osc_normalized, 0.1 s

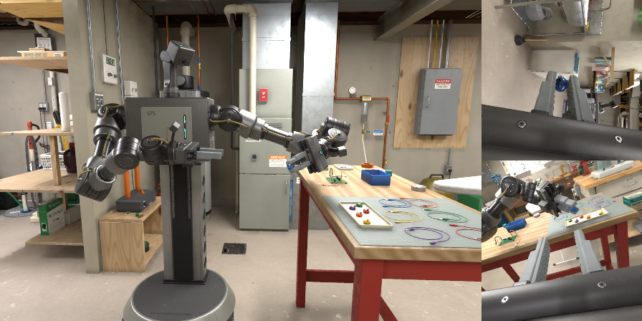R 450 257 1017, 2 100 -5, 99 -2 -10, 34. L 482 484 988, 63 -73 -27, -6 -39 92, 16. Camera 1358 374 1144, -99 -5 -16, -5 100 0

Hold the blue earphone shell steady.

[-0.002, 0.122, -0.030, 0.000, -0.033, -0.002, 0.38, -0.035, -0.084, 0.007, -0.105, 0.027, 0.018, 0.82]
